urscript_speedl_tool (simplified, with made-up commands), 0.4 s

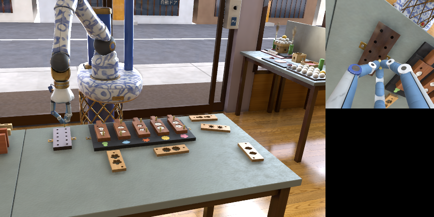R -390 576 1243, 0 100 0, 95 0 30, 2, tips 0 -8 146, 9 5 146, -9 5 146. Base. Camera 664, 2 37 93, 100 -5 0

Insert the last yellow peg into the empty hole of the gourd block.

speedl(in_tool([0.045, 0.215, -0.010, 0.00, 0.00, 0.00]), a=5)
rq_move(251)
set_thumb([0.000, 0.000, 0.000])
set_index([0.000, 0.000, 0.000])
set_middle([0.000, 0.000, 0.000])
set_base([0.000, 0.000, 0.000])
